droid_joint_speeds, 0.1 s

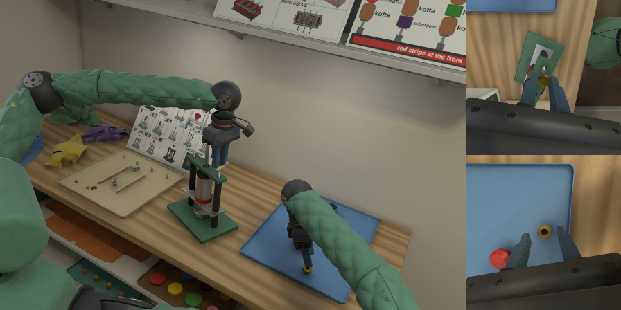R joints 31 110 -25 126 91 -97 -57, 471 -646 68, -5 -34 -94, -99 14 1, 44. L joints 124 -5 -90 80 -56 92 -40, 592 -341 262, -1 0 -100, -81 58 0, 20. Torso joints 384. Base. Camera -399 -463 843, 87 7 -48, 14 -98 11

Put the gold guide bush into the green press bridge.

[-0.01, -0.01, -0.08, 0.03, -0.06, 0.07, 0.03, 0.60, -0.01, -0.05, 0.00, 0.00, -0.01, -0.03, 0.04, 0.83, -0.001, 0.000, -0.001, -0.01]
